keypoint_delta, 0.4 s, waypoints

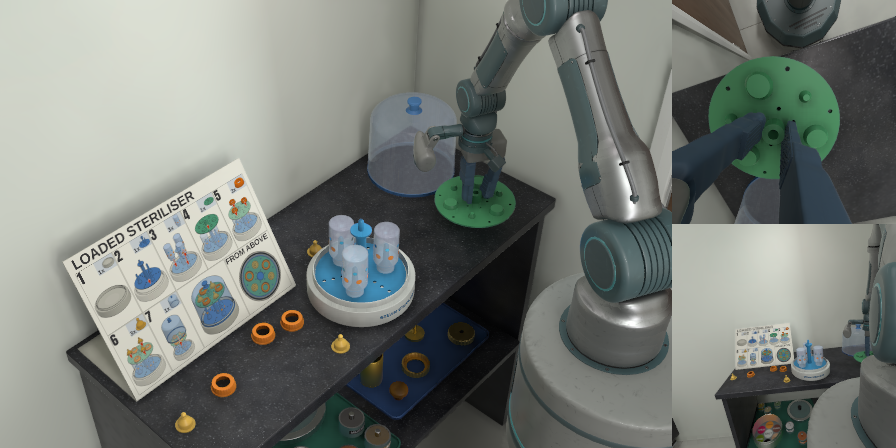R 271 1206 1495, 1 100 1, -97 1 -22, 25. Base. Camera 2101, -1 65 76, 100 1 0

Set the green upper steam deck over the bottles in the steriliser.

R430411401493500497503499499 B500500500
